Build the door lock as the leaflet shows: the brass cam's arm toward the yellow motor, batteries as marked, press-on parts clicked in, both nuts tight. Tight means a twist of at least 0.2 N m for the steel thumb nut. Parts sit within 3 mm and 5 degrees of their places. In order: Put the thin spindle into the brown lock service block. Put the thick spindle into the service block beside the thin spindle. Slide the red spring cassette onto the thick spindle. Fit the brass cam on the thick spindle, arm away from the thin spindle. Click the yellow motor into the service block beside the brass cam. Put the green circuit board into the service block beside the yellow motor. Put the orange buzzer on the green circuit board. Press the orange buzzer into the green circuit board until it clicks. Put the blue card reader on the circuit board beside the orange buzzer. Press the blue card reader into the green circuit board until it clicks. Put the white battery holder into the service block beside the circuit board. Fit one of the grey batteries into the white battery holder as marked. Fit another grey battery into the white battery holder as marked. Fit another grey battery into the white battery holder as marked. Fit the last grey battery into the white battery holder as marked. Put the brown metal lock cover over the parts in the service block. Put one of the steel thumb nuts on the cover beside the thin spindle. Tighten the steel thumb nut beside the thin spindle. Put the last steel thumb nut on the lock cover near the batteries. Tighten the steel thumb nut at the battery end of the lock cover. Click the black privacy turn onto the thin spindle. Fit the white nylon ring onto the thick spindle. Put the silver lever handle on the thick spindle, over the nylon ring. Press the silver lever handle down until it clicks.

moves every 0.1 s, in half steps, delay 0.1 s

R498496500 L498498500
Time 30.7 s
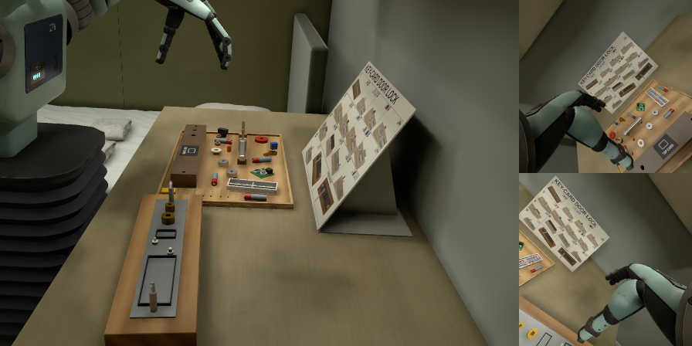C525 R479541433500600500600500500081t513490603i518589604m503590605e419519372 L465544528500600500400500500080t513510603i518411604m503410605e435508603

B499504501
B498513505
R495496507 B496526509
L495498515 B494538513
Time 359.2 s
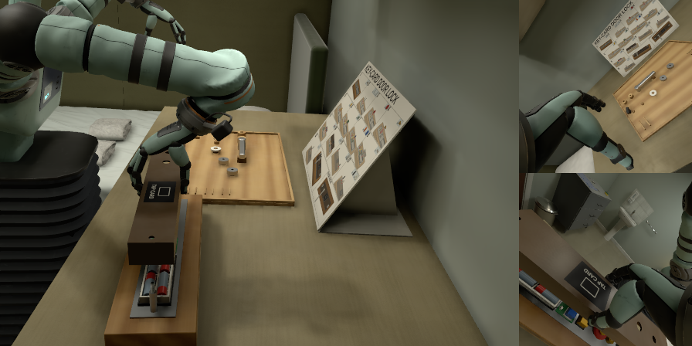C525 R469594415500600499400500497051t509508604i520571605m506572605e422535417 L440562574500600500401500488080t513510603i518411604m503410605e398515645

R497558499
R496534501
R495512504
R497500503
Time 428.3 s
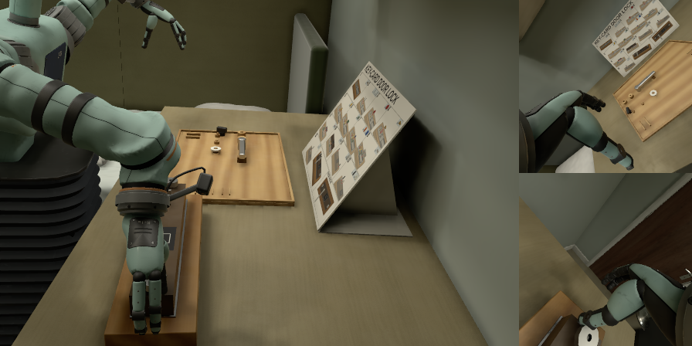C525 R474604363500600500508500400054t522507605i520573605m505574605e399541404 L441562574500600500401500488080t513510603i518411604m503410605e398515645

R478496535t489497499
R499496540t492493499
R518496534t496491500
R532496519t500492500
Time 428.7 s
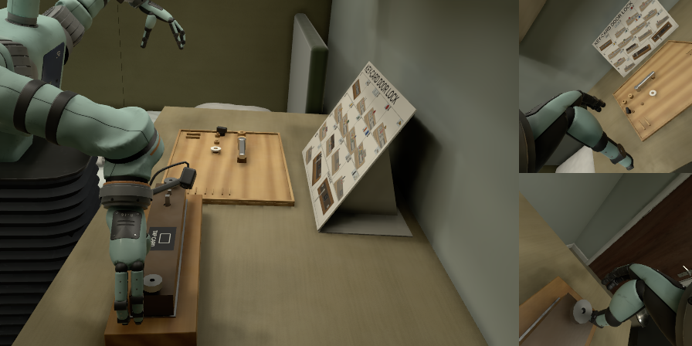C525 R470604369501600500509500400053t508509604i520573605m505574605e397541404 L440562574500600500401500488080t513510603i518411604m503410605e398515645

R536496501t503495500
R530496482t506498501
R514496466t508502501
R494496462t506505501
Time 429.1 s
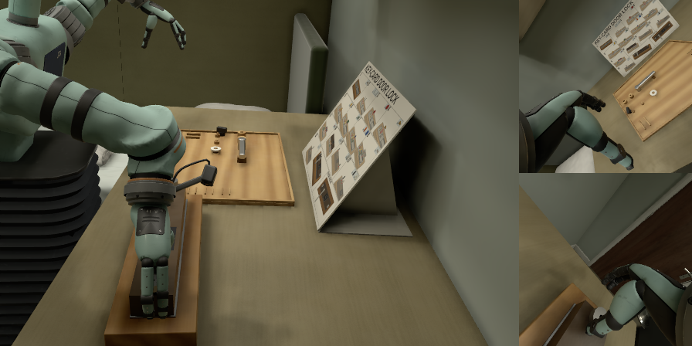C525 R478604368500600500509500400064t510497604i520573605m505574605e404540406 L441562575500600500401500488080t513510603i518411604m503410605e398515645

R475496468t502508501
R462496481t499508500
R456496500t494507500
R462496519t491503500
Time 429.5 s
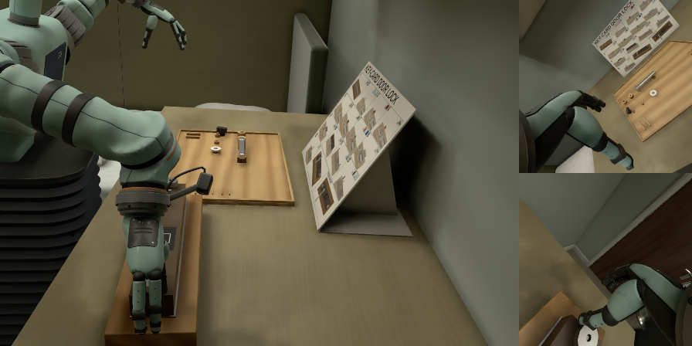C525 R474604363500600500508500400054t521507604i520573605m505574605e398541404 L441562574500600500401500488080t513510603i518411604m503410605e398515645

R478496535t490497500
R499496540t492494500
R518496536t496492500
R532498519t500493500
